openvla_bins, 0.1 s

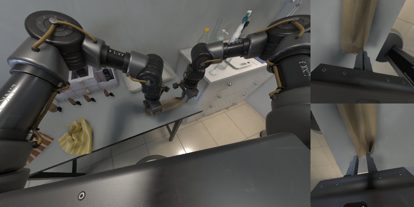R 187 -31 660, 0 57 82, -42 -75 52, 24. L -12 47 580, 0 57 82, 42 75 -52, 2. Base. Head -11 55. Camera 562, 0 -57 -82

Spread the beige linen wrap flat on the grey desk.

128 130 130 128 128 128 56 128 128 128 128 128 128 2 128 128 128 128 128
